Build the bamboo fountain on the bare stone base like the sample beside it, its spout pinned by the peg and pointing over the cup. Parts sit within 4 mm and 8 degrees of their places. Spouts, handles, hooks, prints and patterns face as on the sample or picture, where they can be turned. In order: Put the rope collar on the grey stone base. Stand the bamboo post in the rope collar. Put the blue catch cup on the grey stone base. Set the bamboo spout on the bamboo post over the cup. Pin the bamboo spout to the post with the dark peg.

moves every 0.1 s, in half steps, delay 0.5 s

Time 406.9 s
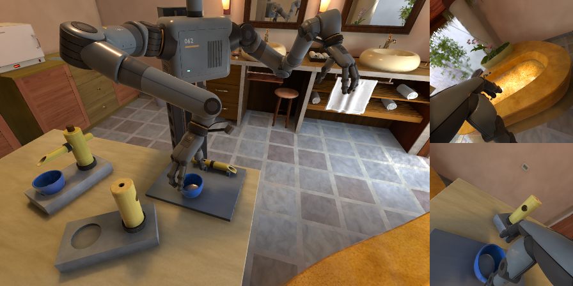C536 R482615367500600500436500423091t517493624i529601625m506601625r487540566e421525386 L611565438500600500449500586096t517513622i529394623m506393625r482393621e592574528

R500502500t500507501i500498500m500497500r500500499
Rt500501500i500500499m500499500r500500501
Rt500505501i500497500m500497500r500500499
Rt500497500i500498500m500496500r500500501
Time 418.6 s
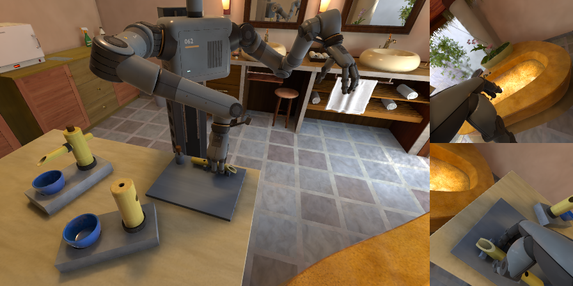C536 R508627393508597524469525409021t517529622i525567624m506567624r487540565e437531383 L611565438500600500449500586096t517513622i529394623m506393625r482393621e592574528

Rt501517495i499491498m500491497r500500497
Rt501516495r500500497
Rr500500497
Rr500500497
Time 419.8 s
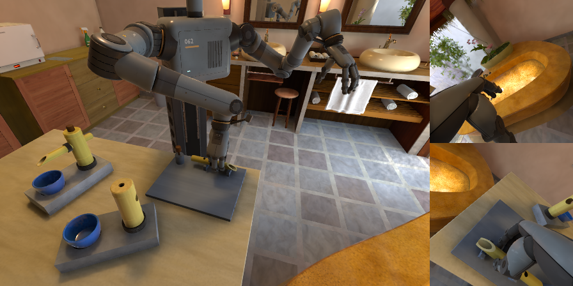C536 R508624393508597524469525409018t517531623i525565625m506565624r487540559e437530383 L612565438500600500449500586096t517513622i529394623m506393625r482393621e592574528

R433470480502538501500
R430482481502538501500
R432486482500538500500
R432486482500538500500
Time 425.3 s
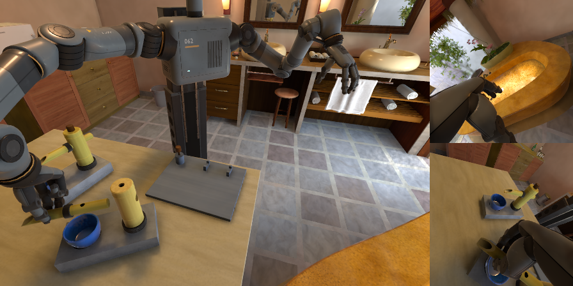C536 R408599321508597475469526592018t518531623i525565625m506565624r486543556e402527393 L611565438500600500449500586096t517513622i529394623m506393625r482393621e592574528

hold
hold
R504500500
R510500503
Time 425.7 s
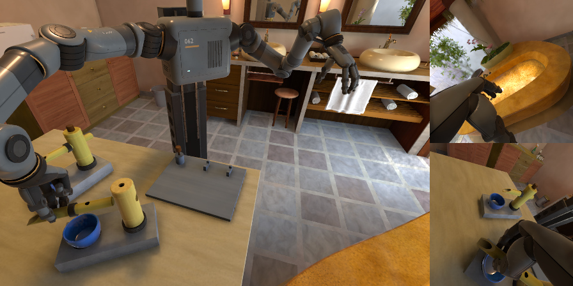C536 R410599322508597477468524591018t518531623i525565625m506565624r486543556e403527392 L611565438500600500449500586096t517513622i529394623m506393625r482393621e592574528

R511500504
R510498503
R511498504
R511500504
hold
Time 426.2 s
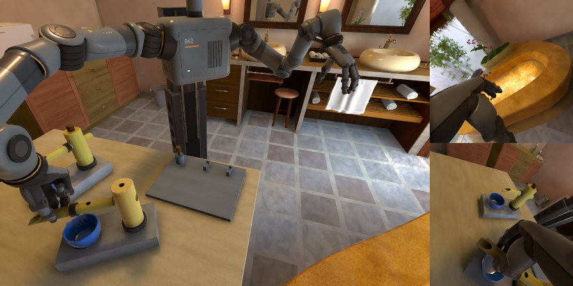C536 R411599322508597477468524591018t518531623i525565625m506565624r486543556e403527392 L611565438500600500449500586096t517513622i529394623m506393625r482393621e592574528

R502500501
hold
hold
R510500503
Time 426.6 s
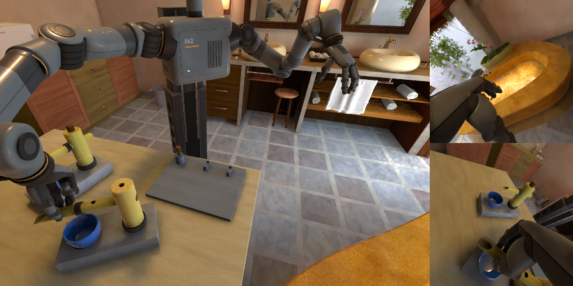C536 R414599323508597477468524591018t518531623i525565625m506565624r486543556e403526393 L611565438500600500449500586096t517513622i529394623m506393625r482393621e592574528

R519500507
R526500508
R525498510
R525498510
R526500508t500516495e505490499
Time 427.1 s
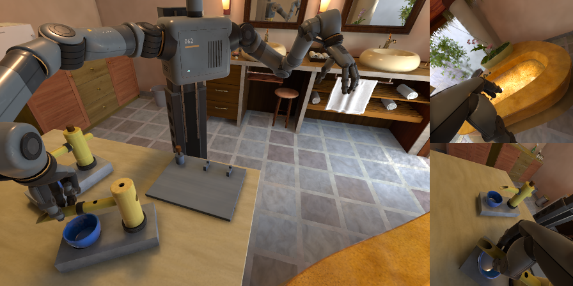C536 R415599323508597477468524591018t518531623i525565625m506565624r486543556e403526393 L611565438500600500449500586096t517513622i529394623m506393625r482393621e592574528

R527500509
R527498509
R525498510
R525500510
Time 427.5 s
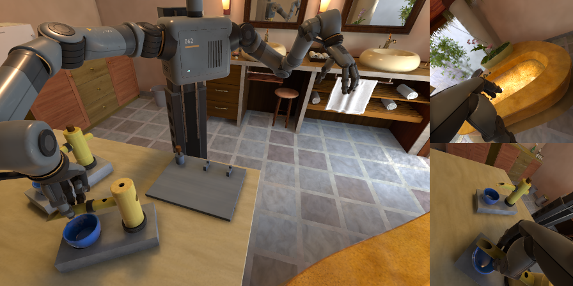C536 R420599325508597477468524591018t518531623i525565625m506565624r486543556e403526393 L612565438500600500449500586096t517513622i529394623m506393625r482393621e592574528

R523500509
R521500508
R513500505
hold
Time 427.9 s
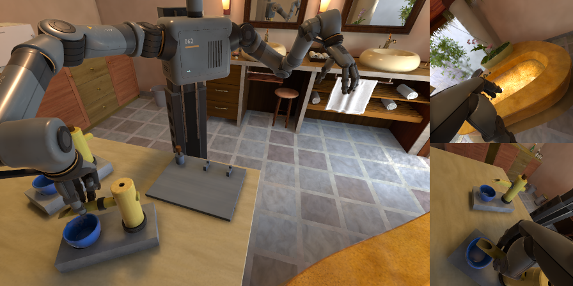C536 R425599326508597477468524591017t517531623i525565624m506565624r486543556e404524392 L612565438500600500449500586096t517513622i529394623m506393625r482393621e592574528

R500498500
hold
Rt501512497i500493498m500494498
Rt500504499i500498499m500498499
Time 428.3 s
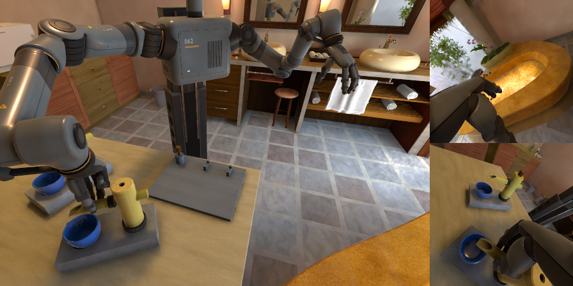C536 R430599328508597477468524591017t517531623i525565624m506565624r486543556e404524392 L611565438500600500449500586096t517513622i529394623m506393625r482393621e592574528

Rt500499500i500501500m500501500
Rt500499500i500502500
Rt500499500i500502500m500502500
Rt500498500i500502500m500502500
Rt500495500i500504500m500505500r500499502
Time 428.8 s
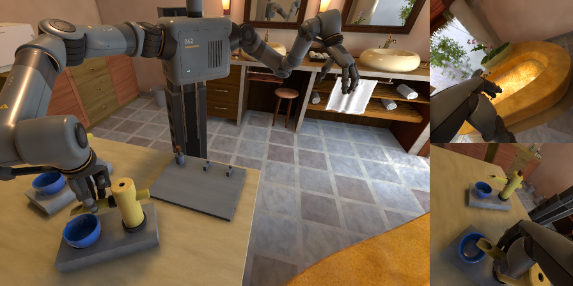C536 R430599328508597477468524591018t517530623i525565624m506565624r486543556e404524392 L611565438500600500449500586096t517513622i529394623m506393625r482393621e592574528

Rt500495500m500504500r500499505
Rt500496500i500503500r500500506
Rr500499505
Rt500498500r500499505
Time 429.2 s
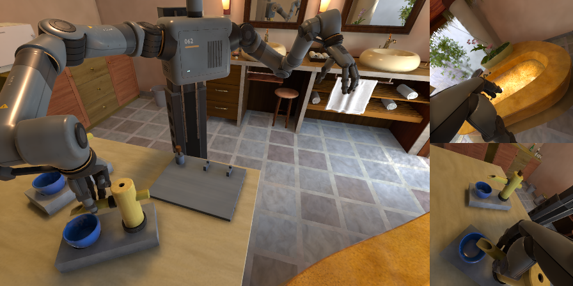C536 R430599328508597477468524591022t517528623i525567624m506567624r486543556e404524392 L611565438500600500449500586096t517513622i529394623m506393625r482393621e592574528

Rr500499504
Rr500499503
hold
hold
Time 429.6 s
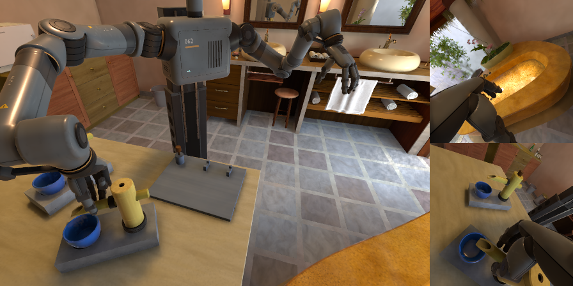C536 R430599328508597477468524591031t517523623i526571624m506571624r487542561e404524392 L611565438500600500449500586096t517513622i529394623m506393625r482393621e592574528

R500482500
R500462504
R496452530502490501500
R494456561505480503500
R496476588507472504500
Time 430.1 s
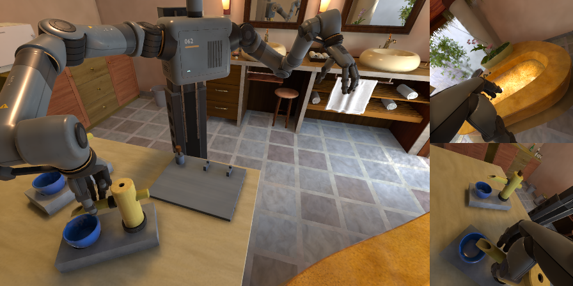C536 R430599328508597477468524591033t517522623i526572624m506571624r487540566e404524392 L611565438500600500449500586096t517513622i529394623m506393625r482393621e592574528

R503500599507468504500
R516514600509464505500
R533516595509464505500
R545516591509464505500
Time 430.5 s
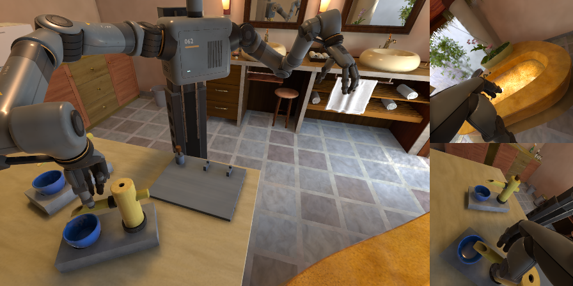C536 R430594329508597477467524591033t517522623i526572624m506571624r487540566e402521394 L612565438500600500449500586096t517513622i529394623m506393625r482393621e592574528

R550516589509462505500
R554516587508462507500
R557516586508464507500
R560516583508464507500e532502472
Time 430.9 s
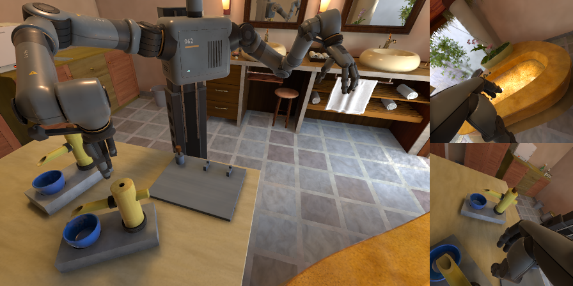C536 R430591348510598483447520583033t517522623i526572624m506571624r487540566e391516403 L611564438500600500449500586096t517513622i529394623m506393625r482393621e592574528

R561518582507464508500
R563520583505464507500
R563522583505464507500
R559526578505466507500
